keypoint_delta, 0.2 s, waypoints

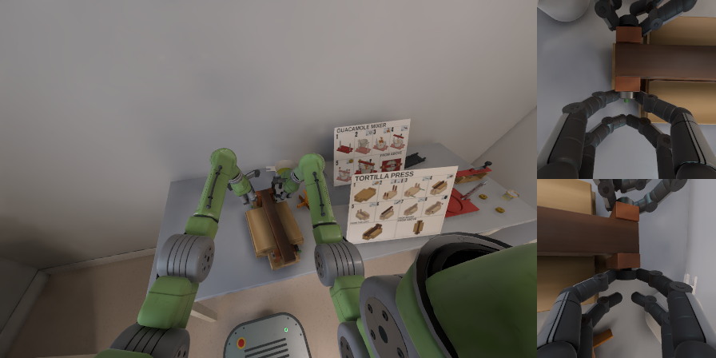R 44 638 514, -42 87 26, -27 -39 88, 22, tips 18 -19 146, 18 19 147, -18 14 145, -18 -14 145. L -79 638 474, 29 95 10, 30 0 -95, 17, tips 18 16 146, 18 -17 146, -18 -5 142, -18 5 142. Base. Camera 730, 0 74 68, 100 0 0

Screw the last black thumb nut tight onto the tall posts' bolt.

R489492534519503446527531417t500533481i500454469m500461473r500539473 L500500501495500513504500485t500493497i500514495m500499500r500501500 B500500500
